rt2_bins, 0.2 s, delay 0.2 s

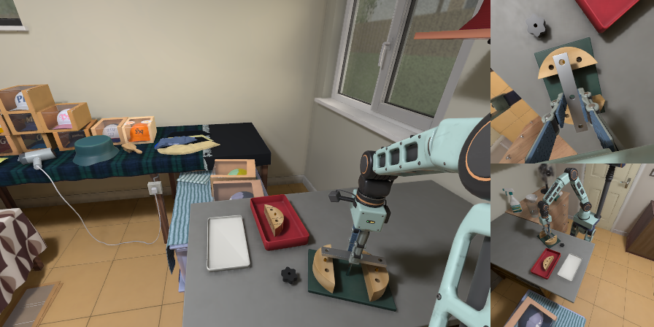R 502 -144 1074, 0 0 -100, 98 -19 0, 26. Base. Camera 11 140 1602, 89 5 -46, 6 -100 0

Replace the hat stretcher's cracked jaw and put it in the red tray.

0 128 128 117 128 128 128 255 128 128 128
